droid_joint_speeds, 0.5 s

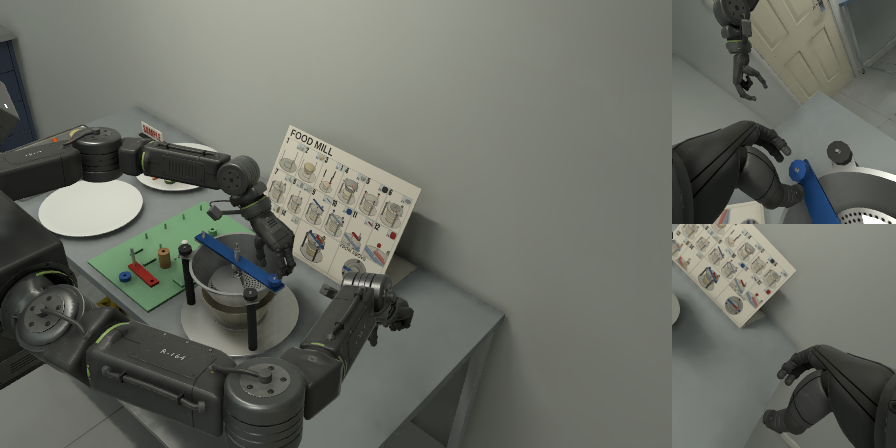R joints 114 78 -123 99 81 -44 20, 534 -419 212, 0 0 -100, 100 9 0, 40, tips 13 13 104, 20 65 105, 5 66 105, -8 34 55, -18 33 50. L joints 83 5 -86 70 97 -56 -26, 523 -144 206, 0 -1 -100, -6 100 -1, 37, tips 13 -14 104, 20 -64 105, 5 -64 105, -8 -34 56, -18 -33 50. Torso joints 840. Base. Camera -152 -850 1063, 62 50 -60, 66 -75 5

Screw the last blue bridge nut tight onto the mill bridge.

[0.00, 0.00, 0.00, 0.00, 0.00, 0.00, 0.00, 0.50, 0.000, 0.000, 0.000, 0.000, 0.000, 0.000, 0.000, 0.000, 0.000, 0.000, 0.000, 0.000, 0.000, 0.000, 0.000, 0.03, 0.81, 0.01, 0.89, 0.04, -0.01, 0.08, 0.53, 0.000, 0.000, 0.000, 0.000, 0.000, 0.000, 0.000, 0.000, 0.000, 0.000, 0.000, 0.000, 0.000, 0.000, 0.000, -0.001, 0.000, 0.000, 0.000]
